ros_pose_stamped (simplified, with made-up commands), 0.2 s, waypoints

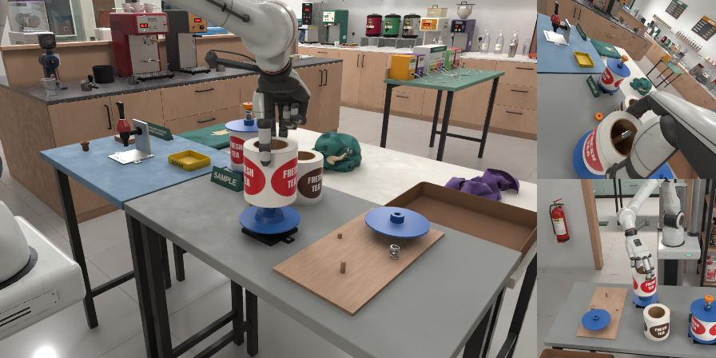R 615 -173 222, 0 0 -100, 86 51 0, 114, tips 22 1 177, 34 137 179, 8 135 178, -14 60 80, -31 59 72. Camera -44 -753 507, 69 62 -38, 67 -75 0
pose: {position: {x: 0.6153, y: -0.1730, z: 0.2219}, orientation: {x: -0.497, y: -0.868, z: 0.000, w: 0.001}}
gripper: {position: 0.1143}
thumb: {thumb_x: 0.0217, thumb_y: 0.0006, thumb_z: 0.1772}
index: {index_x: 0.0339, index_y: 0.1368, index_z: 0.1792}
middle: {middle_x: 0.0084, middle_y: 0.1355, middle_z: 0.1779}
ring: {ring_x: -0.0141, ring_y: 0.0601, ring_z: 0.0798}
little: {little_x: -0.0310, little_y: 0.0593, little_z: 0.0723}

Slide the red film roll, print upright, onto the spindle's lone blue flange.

pose: {position: {x: 0.6157, y: -0.1728, z: 0.1947}, orientation: {x: -0.497, y: -0.868, z: 0.000, w: -0.001}}
gripper: {position: 0.0994}
thumb: {thumb_x: 0.0234, thumb_y: 0.0441, thumb_z: 0.1750}
index: {index_x: 0.0325, index_y: 0.1176, index_z: 0.1812}
middle: {middle_x: 0.0083, middle_y: 0.1140, middle_z: 0.1766}
ring: {ring_x: -0.0141, ring_y: 0.0598, ring_z: 0.0798}
little: {little_x: -0.0302, little_y: 0.0589, little_z: 0.0730}
